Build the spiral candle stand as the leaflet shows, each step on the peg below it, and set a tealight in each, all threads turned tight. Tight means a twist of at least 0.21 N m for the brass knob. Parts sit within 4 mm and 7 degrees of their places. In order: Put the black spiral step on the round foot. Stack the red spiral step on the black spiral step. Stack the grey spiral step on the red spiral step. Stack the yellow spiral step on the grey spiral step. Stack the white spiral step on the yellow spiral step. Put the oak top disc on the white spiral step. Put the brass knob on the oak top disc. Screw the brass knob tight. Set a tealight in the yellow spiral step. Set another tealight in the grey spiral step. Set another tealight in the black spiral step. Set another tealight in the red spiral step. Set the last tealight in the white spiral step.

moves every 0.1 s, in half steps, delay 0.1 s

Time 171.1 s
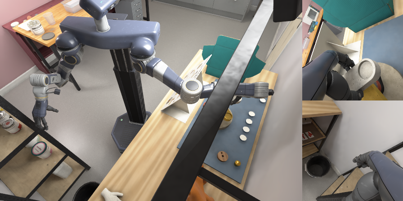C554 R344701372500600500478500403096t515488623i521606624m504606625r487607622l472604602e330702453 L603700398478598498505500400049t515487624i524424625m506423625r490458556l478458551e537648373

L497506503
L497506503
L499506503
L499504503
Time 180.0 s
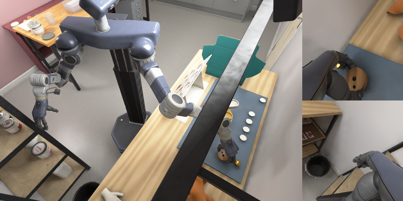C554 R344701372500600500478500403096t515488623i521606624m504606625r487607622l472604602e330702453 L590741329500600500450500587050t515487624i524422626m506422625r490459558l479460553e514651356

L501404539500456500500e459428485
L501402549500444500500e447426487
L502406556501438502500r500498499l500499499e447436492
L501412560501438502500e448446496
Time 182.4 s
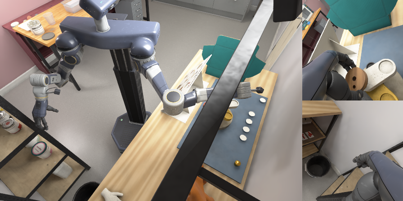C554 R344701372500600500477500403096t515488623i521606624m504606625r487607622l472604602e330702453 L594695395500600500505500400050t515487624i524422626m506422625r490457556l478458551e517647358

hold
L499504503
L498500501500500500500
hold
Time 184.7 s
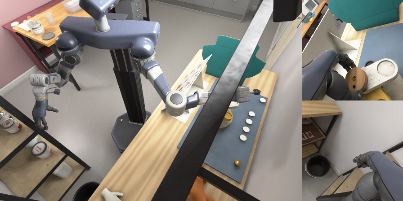C554 R344701372500600500478500403096t515488623i521606624m504606625r487607622l472604602e330702453 L595704397501600500512500401050t515487624i524422626m506422625r490457556l478458551e519652359

L499508503
L499510503e500500500
L499510503e500498500
hold
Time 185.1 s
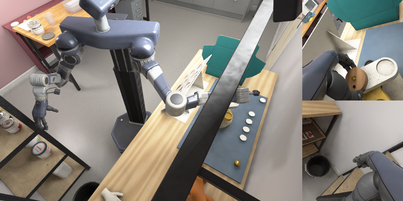C554 R344701372500600500478500403096t515488623i521606624m504606625r487607622l472604602e330702453 L595706397501600500512500401050t515487624i524422626m506422625r490457556l478458551e519653359

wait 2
Lt501489499i500505499m500505499
Lt500499500i500501500m500501500
Lt500501500i500498500m500499500
Lt500502500i500497500m500497500
Lt500503500i500496500m500496500
Lt500505500i500495500m500494500r500501502l500501501
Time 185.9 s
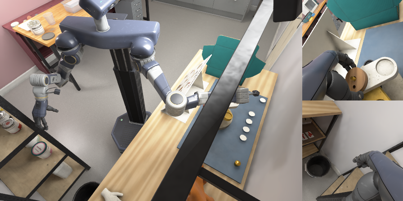C554 R344701372500600500478500403096t515488623i521606624m504606625r487607622l472604602e331702453 L595706397501600500512500401055t514490624i524419626m506420625r490457556l478458551e519653359

Lt500503500r500504504l501503503
Lt501501500r500501505l500501504
L499490503t501501500i500497500m500497500r500501503l500501503
L498476501m500498500r500499504l500499504
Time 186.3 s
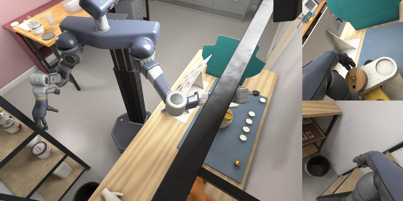C554 R344701372500600500478500403096t515488623i521606624m504606625r487607622l472604602e331702453 L595706397501600500512500401063t515493624i524415626m506414625r490459560l478460554e519653359

L499458492500508500500t500491500i500509500m500509500r500501506l501501505
L503442475500520500500t500497500i499501500m500502500r500501505
L506438452500536500500t500490500i499504500m500504500r500500501l501500501e466468482
L509450433500552500500t500496500i500505500m500505500r500500501l500500501e458470478
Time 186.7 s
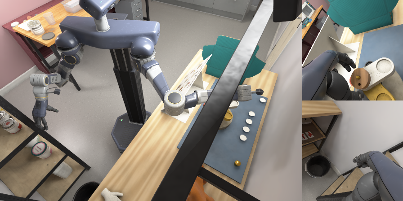C554 R344701372500600500478500403096t515488623i521606624m504606625r487607622l472604602e331702453 L595698394501600500504500400055t515488624i524419626m506418626r490460566l479461559e517649358

L511462422500560500500i500504500m500505500e452480479
L512470419500562500500t500497500i500505500m500505500r500500501e454484482
L512476419500564500500t500495499i500503499m500503499r500500499l500500499e459484485
L512480419500564500500t501487498i500507499m500506498r500500497l501500497e462484488
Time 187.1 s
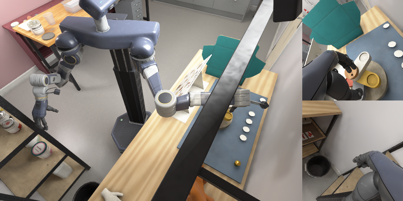C554 R344702372500600500477500403096t515488623i521606624m504606625r487607622l472604602e330702453 L598688375500600500456500410045t515483624i524423626m506423625r490460566l478461560e508644353

L514486418499564498500t500499500i500502500m500502500r500500499l501500500e466484490
L514494418499564498500t499504501i500499501m500499501r500500501l500500501e475486493
L511508417498562501500t499506501i500498500e479492496
L511528417500562500500i500499500e486494497
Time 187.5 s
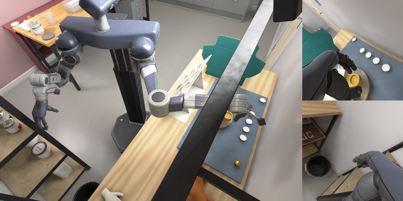C554 R344701372500600500478500403096t515488623i521606624m504606625r487607622l472604602e331702453 L601686356501600500419501441040t515480624i524425626m506425625r490460566l479461559e501640351

L512554419499562498500
L513574421497562499500
L512592426498558501500
L512600430500554500500e526532506
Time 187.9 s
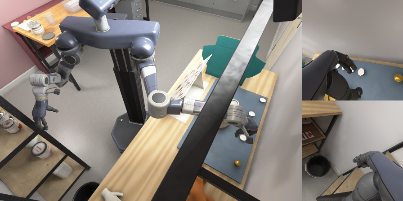C554 R344701372500600500478500403096t515488623i521606624m504606625r487607622l472604602e331702453 L603697340500600500402500480042t515482624i524425625m506425625r490460566l478461560e500641351

L512606434500552500500e535536511
L511608437497550499500e546542516
L508596447497544499500e543544519
L507574460497532499500e541538520
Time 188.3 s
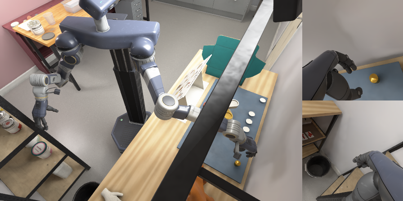C554 R344701372500600500478500403096t515488623i521606624m504606625r487607622l472604602e331702453 L606722323500600500403500524042t515482624i524425625m506425625r490460566l478461560e508649353

L503546477498520501500
L500520494
hold
hold
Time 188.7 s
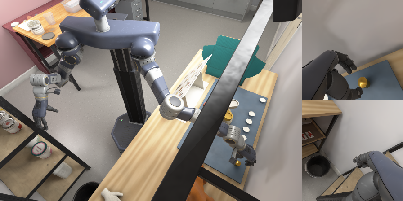C554 R344701372500600500478500403096t515488623i521606624m504606625r487607622l472604602e330702453 L607731318500600500407500536042t515482624i524425625m506425625r490460566l478461560e514655357

hold
L499508503
L499518503
L499528503
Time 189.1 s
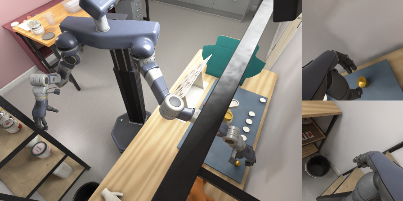C554 R344701372500600500478500403096t515488623i521606624m504606625r487607622l472604602e330702453 L606732318500600500407500536042t515482624i524425625m506425625r490460566l478461560e514656357

L499532503
L499532503
L499528503
L499520503
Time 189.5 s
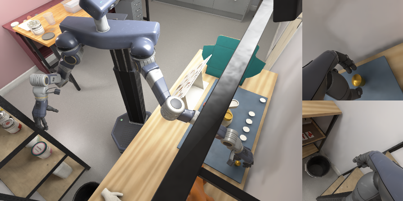C554 R344701372500600500478500403096t515488623i521606624m504606625r487607622l472604602e330702453 L606739318500600500407500536042t515482624i524425625m506425625r490460566l478461560e516661358

L499510503
L499504503
hold
hold
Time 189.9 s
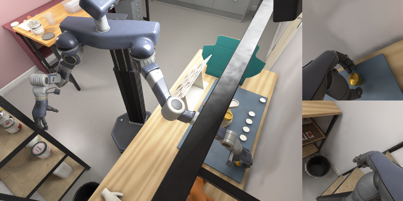C554 R344701372500600500478500403096t515488623i521606624m504606625r487607622l472604602e330702453 L606742318500600500407500536042t515482624i524425625m506425625r490460566l478461560e516663359

Lt500495500i500504500m500504500
L499498503t500494500i500505500m500505500
Li500505500m500505500
Lt500495500i500505500m500505500
Lt500496500i500505500m500505500
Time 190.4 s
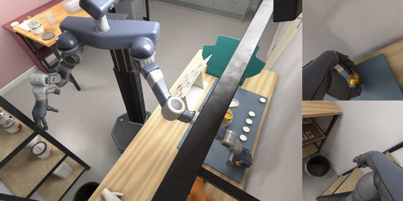C554 R344701372500600500478500403096t515488623i521606624m504606625r487607622l472604602e330702453 L606742318500600500407500536032t515477624i524429625m506429625r490460566l478461560e517663360

Lt500501500i500505500m500505500
Li500505500m500505500
Lt500497499i500501499m500501499
Lt501491498i500502499m500502498r500500499l501500499
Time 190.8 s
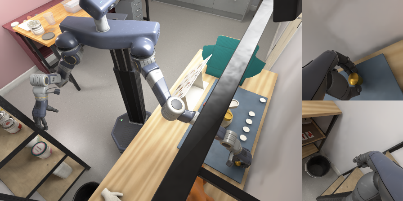C554 R344701372500600500478500403096t515488623i521606624m504606625r487607622l472604602e330702453 L606742318500600500407500536027t515476625i524435626m506435626r490460566l478461560e517663360

Lt501486497i499504499m500504498r500500497l501500497
Lt501486497i499506499m500506498
Li499507498r500500497l501500497
Lr500500497l501500497
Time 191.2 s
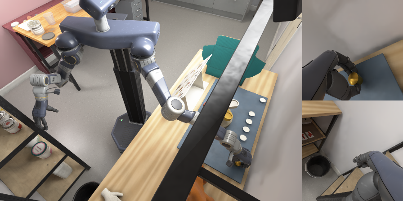C554 R344701372500600500478500403096t515488623i521606624m504606625r487607622l472604602e330702453 L606742318500600500407500536023t515473624i524435625m507435625r490460563l479461557e517663360

Lr500500497
Lr500500497l500500498
L499494503
L499482503r500499497l500499498
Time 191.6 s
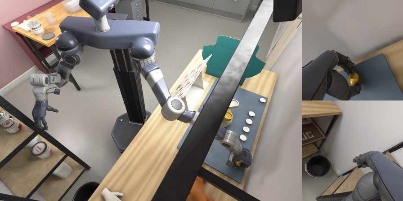C554 R344701372500600500478500403096t515488623i521606624m504606625r487607622l472604602e330702453 L606742318500600500407500536023t515473624i524435625m507435625r490460560l479461554e517663360

L500466504
L505440517500494500500e486460486
L511418532500484500500r499499499l500499499e487448484
L519406551500474500500e488452486
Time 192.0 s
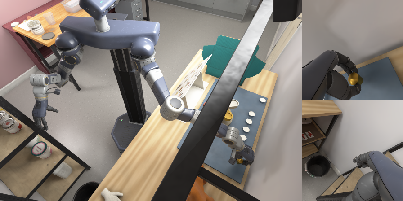C554 R344701372500600500478500403096t515488623i521606624m504606625r487607622l472604602e330702453 L608733320500600500405500533023t515473624i524435625m507435625r490459557l479460552e515659358

L527404565500466500500e488454492
L528406573500460500500m499506498r500499499l500499499e496460495
L528408577502458499500e504466498
L524412583502456499500
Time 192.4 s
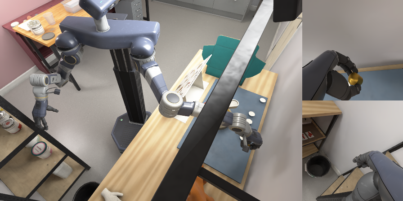C554 R344701372500600500478500403096t515488623i521606624m504606625r487607622l472604602e331702453 L613713334500600499400500506023t515473624i524435625m506435625r490458556l478458551e513648355

L520418589500452500500
L512432597500446500500
L504448602500442500500e510492504
L491470603501442502500e506494504
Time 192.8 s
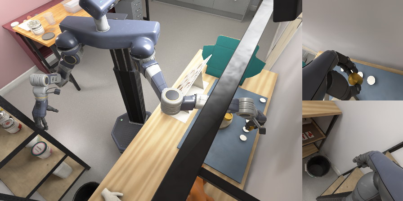C554 R344701372500600500478500403096t515488623i521606624m504606625r487607622l472604602e331702453 L617697354501600500405501468023t515473624i524435625m506435625r490458556l478458551e514643356

L478486602501440502500e503506501
L463494598500440500500e494516496
L452494594500440500500e487512495
L441492592503440501500e490510496
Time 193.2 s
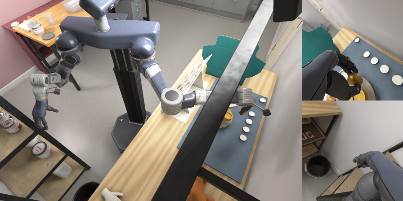C554 R344701372500600500477500403096t515488623i521606624m504606625r487607622l472604602e330702453 L613694373501600499425500433023t515473624i524435625m506435625r490458556l478458551e514644356

L433488589501440502500e487506495
L433490578501446502500e487504495
L442498563501456502500e490506496
L462510540501472502500e497510499
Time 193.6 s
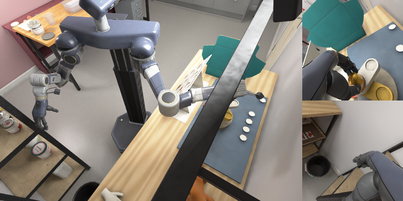C554 R344701372500600500478500403096t515488623i521606624m504606625r487607622l472604602e331702453 L598692393501600499465500406023t515473624i524435625m506435625r490458556l478458551e511645355

L484518518501488502500e500512500
hold
L499504503
L499498503500500500500
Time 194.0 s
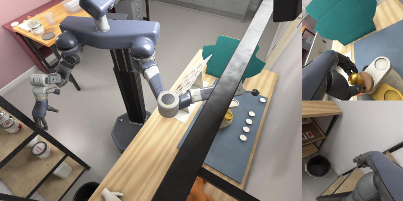C554 R344701372500600500478500403096t515488623i521606624m504606625r487607622l472604602e331702453 L595695396500600500474500403023t515473624i524435625m506435625r490458556l478458551e510647354

hold
L499498503
L499500503
L499504503
L497506503
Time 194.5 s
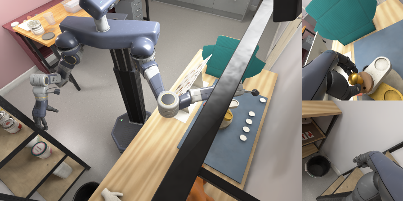C554 R344701372500600500478500403096t515488623i521606624m504606625r487607622l472604602e331702453 L595695396500600500474500403023t515473624i524435625m506435625r490458556l478458551e511647354

L497508503
L499508503
L499508503
L499506503t500488497m500505498r500499500
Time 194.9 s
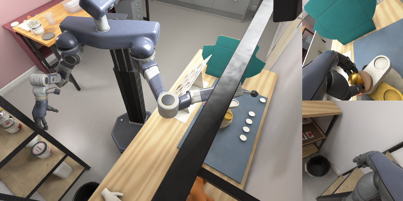C554 R344701372500600500478500403096t515488623i521606624m504606625r487607622l472604602e331702453 L595697397500600500474500403023t515473624i524435625m506435625r490458556l478458551e510648354

L499504503
hold
hold
L499500503500502500500
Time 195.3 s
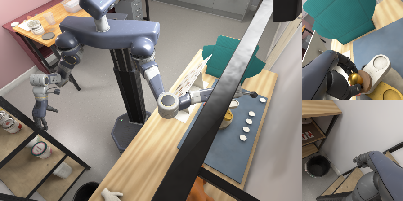C554 R344701372500600500478500403096t515488623i521606624m504606625r487607622l472604602e331702453 L595699397500600500474500403023t515474624i524436625m506435625r490457556l478458551e510649354

L499502503500504500500
L499502503500506500500
L499502503500510500500
L499502503500520500500e484494494
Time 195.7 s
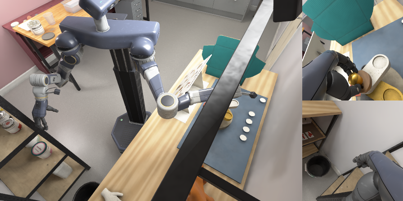C554 R344701372500600500478500403096t515488623i521606624m504606625r487607622l472604602e331702453 L595699397500600500470500404023t515474624i524436625m506435625r490457556l478458551e510649354

L499502503500532500500
L499502503500558500500e467476488
L499502503500582500500
L499500503500582500500e477428497
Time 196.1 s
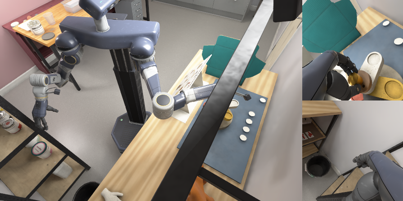C554 R344701372500600500478500403096t515488623i521606624m504606625r487607622l472604602e331702453 L595699397500600500440500420023t515473624i524436625m506435625r490457556l478458551e505646352

L499502503500574500500e495406509
L500502504499568498500
L500502504501564497500e520432522
L500502504502560499500e523478514
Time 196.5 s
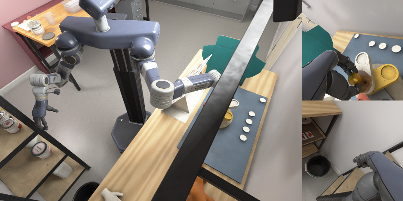C554 R344701372500600500478500403096t515488623i521606624m504606625r487607622l472604602e330702453 L595699397500600499407500464023t515474624i524436625m506435625r490457556l478458551e504628354

L502502504502562499500e528520506
L502502504500574500500e544542506
L502502504500586500500t499487497m501504499
L502502504500592500500
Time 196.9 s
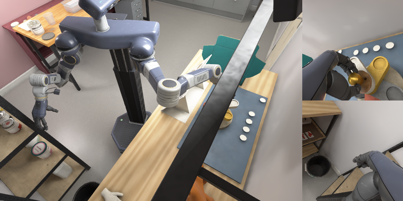C554 R344702372500600500478500403096t515488623i521606624m504606625r487607622l472604602e331702453 L595699396500600500401500515023t515473624i524435625m506435625r490457556l478458551e511629356

L502502504500594500500
L503502501498596501500
L503502501498598501500
L503502501498596501500e567516557
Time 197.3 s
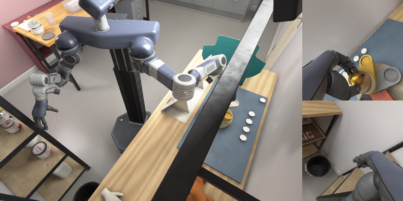C554 R344702372500600500478500403096t515488623i521606624m504606625r487607622l472604602e331702453 L595699396500600500435500576023t515474624i524436625m507435625r490457556l478458551e527632365

L503502501498596501500
L503502501498596501500e551518555
L501502502500596500500e543512551
L501504502498596501500e539488557
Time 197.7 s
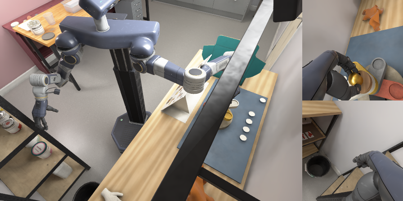C554 R344702372500600500478500403096t515488623i521606624m504606625r487607622l472604602e331702453 L595699396500600500502500600023t515474624i524436625m507435625r490457556l478458551e540636377

L501504502498592501500t500489498i499505499m499503500e532476556
L501500502500562500500t500496499i500502500m500501500e519484535
L501498502500528500500t500501500i500499500m500499500
L501498502500512500500t500502500i500498500m501498500e504492509
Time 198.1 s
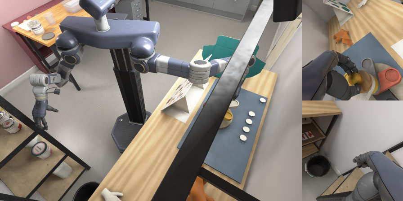C554 R344702372500600500478500403096t515488623i521606624m504606625r487607622l472604602e330702453 L595699396500600500552500585024t515474624i524435625m506435625r490457556l478458551e546632387

L500496504500502500500t499503500i500497500m500497500
L499494503504464498500t500504500i500496500m500496500e486474488
L498498501509422496500t500504500i500495500m500495500r500500503l500501501
L496498500512402497500t500502500m500496500r500500504l501502505e456496436
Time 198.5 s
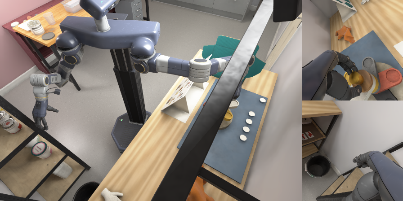C554 R345701372500600500477500403096t515488623i521606624m504606625r487607622l472604602e330702453 L595699396501600502539498592032t515478624i524431625m507431625r490457556l478458551e546629387

L496496502513396499500r500501503l500501504e450520426
L500498500513396501500m499499500r500502506l500501503e447526429
L503498501512398504500l501502503
L503500503511398506500r500500502l501502503
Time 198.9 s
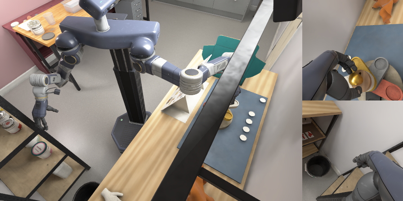C554 R344701372500600500478500403096t515488623i521606624m504606625r487607622l472604602e331702453 L595698396495599511462488592037t515479624i524428625m506428625r490459563l478460555e535631372

L503500503510398509500r500500502e443510452
L503498503508398510500l500500501
L502498504507398512500l500499501e456520466
L502500506504398514500r500501501
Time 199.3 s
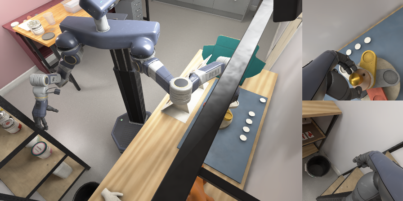C554 R344701372500600500478500403096t515488623i521606624m504606625r487607622l472604602e331702453 L595698396480598508410478538037t515479624i524428625m506427625r490459565l479462558e523634362

L502500506501396513500l500499501
L500500506499396509500e481532486
L499500507499396503500
L497500508500396500500e491528495
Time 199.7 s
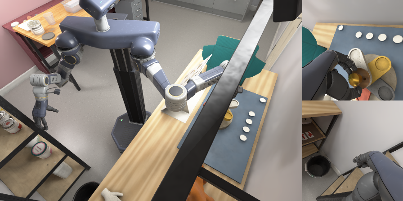C554 R344701372500600500478500403096t515488623i521606624m504606625r487607622l472604602e331702453 L595698397473596488412471464037t515479624i524428625m506427625r490460566l479461559e518640358

L496500506500396500500
L495498504500396500500
L495498504498396501500e514512507
Re500496504 L493500505498396501500
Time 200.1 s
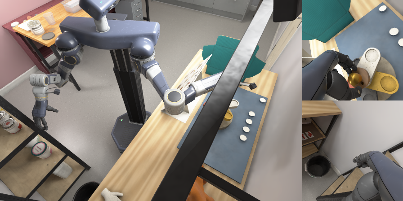C554 R344701372500600500477500403096t515488623i521606624m504606625r487607622l472604602e330702453 L595698397489596473464471411037t515479624i524428625m506427625r490460566l479461559e518647358

L495498504500396500500e528492516
L495500504500396500500
L494500500498396501500e536490524
L495498498498396501500
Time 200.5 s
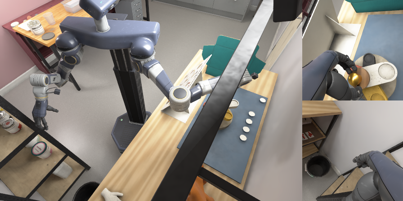C554 R344702372500600500478500403096t515488623i521606624m504606625r487607622l472604602e330701453 L595698397509596472529471409037t515479624i524428625m506427625r490460566l479461559e523647361

L495498498499396498500t500496500i499504500m500504500e535484527
L496500500499396498500t500495500i499505500m500505500
L497500497498402501500t500495500i500505500m500505500e531482528
L498500501498436501500t500496500i500505500m500505500
